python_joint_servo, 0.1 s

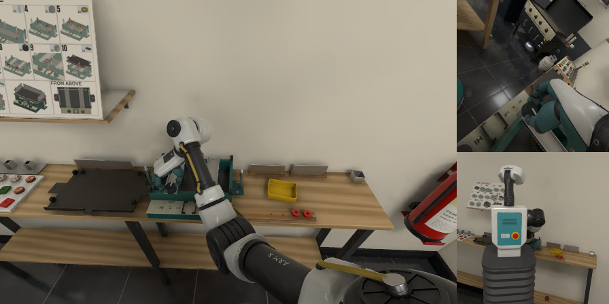R joints 42 -6 83 36 -110 -61, 550 -77 134, 2 3 -100, 15 99 3, 25, tips 13 27 124, 24 66 125, 5 68 126, -10 43 56, -22 42 51. Torso joints 391. Base. Head -28 40. Camera 75 -42 662, 67 -35 -65, -46 -89 1
arm.servo_j([0.729, -0.103, 1.455, 0.622, -1.920, -1.073])
arm.gripper.move(0.025)
arm.move_thumb(0.013, 0.027, 0.124)
arm.move_index(0.024, 0.066, 0.125)
arm.move_middle(0.005, 0.068, 0.126)
arm.move_ring(-0.010, 0.043, 0.056)
arm.move_little(-0.022, 0.042, 0.051)
torso.move(0.391)
base.move(0.000, 0.000, 0.000)
head.move(-0.483, 0.697)

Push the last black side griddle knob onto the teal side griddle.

arm.servo_j([0.723, -0.152, 1.355, 0.569, -1.922, -1.219])
arm.gripper.move(0.010)
arm.move_thumb(0.021, 0.066, 0.106)
arm.move_index(0.021, 0.045, 0.117)
arm.move_middle(0.006, 0.047, 0.116)
arm.move_ring(-0.011, 0.044, 0.055)
arm.move_little(-0.022, 0.041, 0.051)
